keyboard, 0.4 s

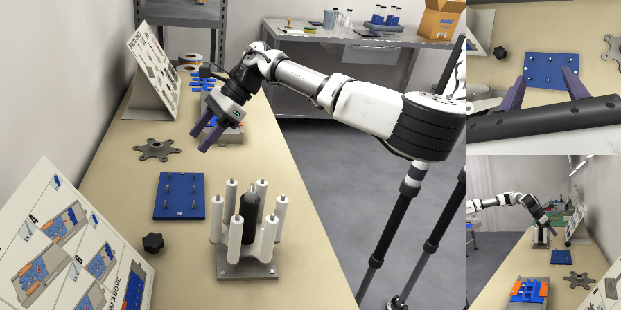R -50 381 686, -56 80 -21, -36 0 93, 62. Camera 546, 4 52 85, 100 -7 0

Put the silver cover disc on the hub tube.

> a46 f18 w81 e8
